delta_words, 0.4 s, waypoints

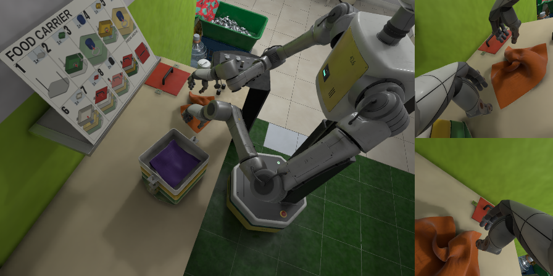R 67 916 896, -12 99 5, -90 -13 42, 33, tips 15 26 134, 24 75 135, 6 75 135, -11 76 132. L 68 919 685, -2 100 1, 75 2 -66, 42, tips 14 -22 134, 25 -80 135, 7 -80 135, -11 -80 132. Base. Camera 1817, 11 83 54, 99 -14 0

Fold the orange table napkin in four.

R right 46 up 15 near 8 tipnear 1 ccw 3 tipright 4 open 8t499496500i500505500m500505500r500504500 L right 0 close 1t500500500i500500500m500500500r500500500 B500500500
